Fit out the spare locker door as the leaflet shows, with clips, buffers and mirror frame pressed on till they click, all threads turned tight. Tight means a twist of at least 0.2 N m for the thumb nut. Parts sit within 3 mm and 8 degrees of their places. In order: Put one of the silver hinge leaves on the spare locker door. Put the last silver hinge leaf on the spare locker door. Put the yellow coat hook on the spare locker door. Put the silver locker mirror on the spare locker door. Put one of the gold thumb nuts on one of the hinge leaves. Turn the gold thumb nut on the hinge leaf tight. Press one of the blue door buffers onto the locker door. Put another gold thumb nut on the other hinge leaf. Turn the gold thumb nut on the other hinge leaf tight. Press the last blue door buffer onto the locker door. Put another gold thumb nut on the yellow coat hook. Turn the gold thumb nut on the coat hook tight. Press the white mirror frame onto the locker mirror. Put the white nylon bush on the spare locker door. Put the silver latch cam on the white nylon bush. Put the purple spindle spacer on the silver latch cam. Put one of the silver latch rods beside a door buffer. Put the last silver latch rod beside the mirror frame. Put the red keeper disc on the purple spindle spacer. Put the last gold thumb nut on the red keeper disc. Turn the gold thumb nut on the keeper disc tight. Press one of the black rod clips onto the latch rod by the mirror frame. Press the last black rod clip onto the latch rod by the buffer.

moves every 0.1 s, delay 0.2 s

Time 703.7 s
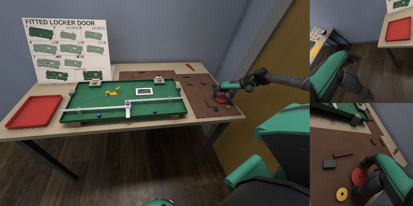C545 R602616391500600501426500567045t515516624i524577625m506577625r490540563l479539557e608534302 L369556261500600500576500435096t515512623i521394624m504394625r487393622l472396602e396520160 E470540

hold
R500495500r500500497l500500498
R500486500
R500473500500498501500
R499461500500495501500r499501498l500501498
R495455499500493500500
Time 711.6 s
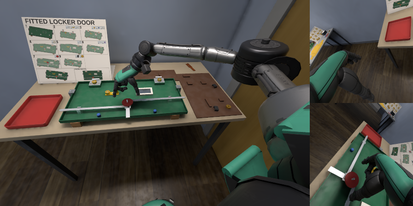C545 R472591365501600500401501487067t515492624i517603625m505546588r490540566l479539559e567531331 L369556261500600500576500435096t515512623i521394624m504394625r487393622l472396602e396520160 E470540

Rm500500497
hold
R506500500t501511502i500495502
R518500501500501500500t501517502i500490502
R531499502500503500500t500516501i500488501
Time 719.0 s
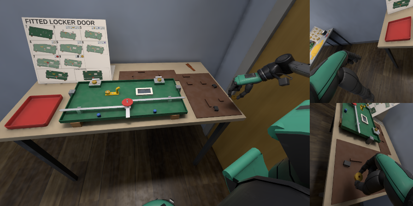C545 R605595377500600501407500536011t515528624i516563625m507545563r490542556l478542551e615532292 L369556261500600500576500435096t515512623i521394624m504394625r487393622l472396602e396520160 E470540

R446496496499498500500
R445499495500498501500
R445499495500498501500
R445499495
R445500496500498500500
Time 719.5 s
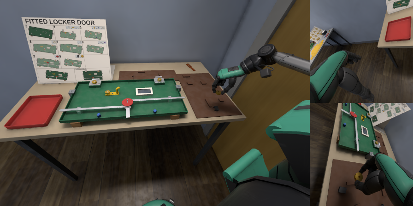C545 R579589374500600500406500533011t515528624i516563625m507545563r490542556l478542551e616530288 L369556261500600500576500435096t515512623i521394624m504394625r487393622l472396602e396520160 E470540

R445500496
R445500495500498501500
R445500495500498501500
R445499496500498500500
R445500496500498500500
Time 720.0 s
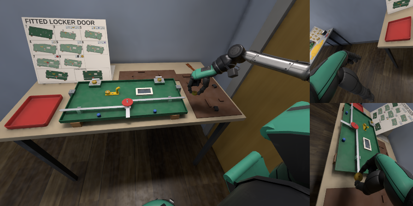C545 R549589372500600500405500530011t515528624i516563625m507545563r490542556l478542551e613530294 L369556261500600500576500435096t515512623i521394624m504394625r487393622l472396602e396520160 E470540

R446500495
R446499495500499501500
R445499496500498501500e477499528
R445499496500498500500e473499528
R446498496501498500500e471499527
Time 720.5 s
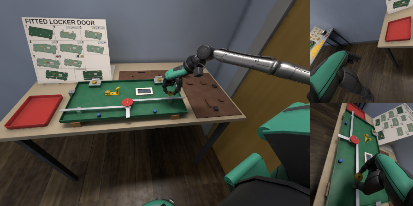C545 R519590369500600499404500527011t515528624i516563625m507545563r490542556l478542551e605532307 L369556261500600500576500435096t515512623i521394624m504394625r487393622l472396602e396520160 E470540

R446501495
R446500496500498500500
R446500495
R447502496501499501500
R452504496501499501500
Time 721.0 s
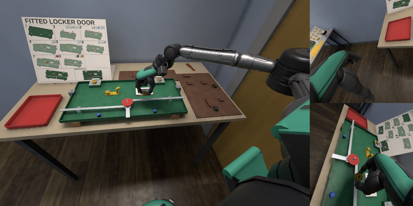C545 R490589367501600499403501523011t515528624i516563625m507545563r490542556l478542551e588532322 L369556261500600500576500435096t515512623i521394624m504394625r487393622l472396602e396520160 E470540

R467510497e473500511
R482514498500499500500e485502505
R493510500
R499504500
R501500500501500501500
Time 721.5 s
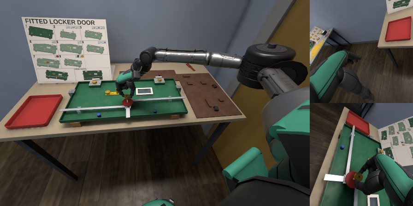C545 R471594365501600499402501521011t515528624i516563625m507545563r490542556l478542551e571533329 L369556261500600500576500435096t515512623i521394624m504394625r487393622l472396602e396520160 E470540

hold
hold
R501502501499500500500
R501505502498500499500
R501505502
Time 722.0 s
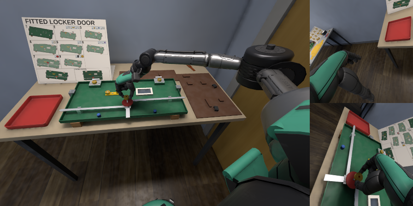C545 R471595366500600499402500521011t515528624i516563625m507545563r490542556l478542551e571534330 L369556261500600500576500435096t515512623i521394624m504394625r487393622l472396602e396520160 E470540

R501503501
R500503500
R500503499
hold
hold
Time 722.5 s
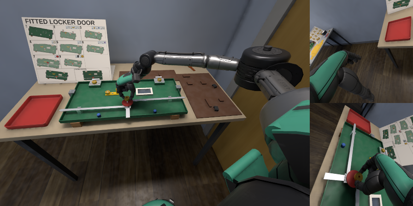C545 R471597366501600498402501521011t515528624i516563625m507545563r490542556l478542551e570535330 L369556261500600500576500435096t515512623i521394624m504394625r487393622l472396602e396520160 E470540

hold
R500502500
R500504500
R500505500
R500505500
hold
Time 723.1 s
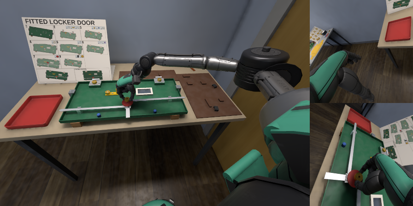C545 R471599366501600498402501521011t515528624i516563625m507545563r490542556l478542551e570535330 L369556261500600500576500435096t515512623i521394624m504394625r487393622l472396602e396520160 E470540

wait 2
Rt500505499i500495499
Rt499500500i500499500
Rt500499500i500501500
Rt500499500i500501500
Rt500498500i500502500
Rt500497500i500503500
Rt500495500i500506500m500499504r500500503l500498503
Rt500497500m500498507r500499504l500499503
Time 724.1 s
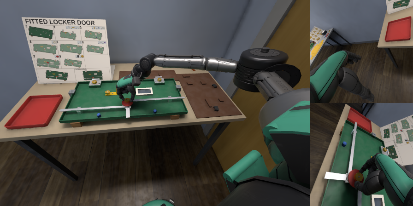C545 R471600366501600498402501521014t515526624i515566625m507545563r490542556l478542551e570536330 L369556261500600500576500435096t515512623i521394624m504394625r487393622l472396602e396520160 E470540

R500500500t500498500m500498507r500498507l501498506
Rm500500506l501500503
R499500499501500500500m500501504r500500504l500500503
R496501499502500501500r500500502l500500502
R492501497502500502500m499500502r500500502
